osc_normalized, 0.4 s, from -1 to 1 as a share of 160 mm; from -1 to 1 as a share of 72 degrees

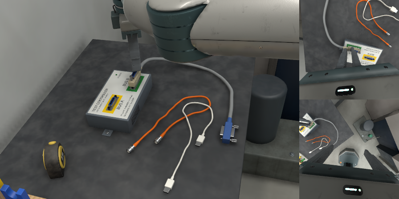R 672 88 387, 0 0 -100, 0 -100 0, 128. L 754 443 99, 0 -1 -100, -92 39 0, 17. Camera 47 727 622, 69 -31 -65, -47 -88 -8

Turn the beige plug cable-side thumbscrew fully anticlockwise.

[0.000, 0.000, 0.000, 0.000, 0.000, 0.000, -1.00, -0.003, 0.000, -0.002, 0.002, 0.000, -0.012, 1.00]
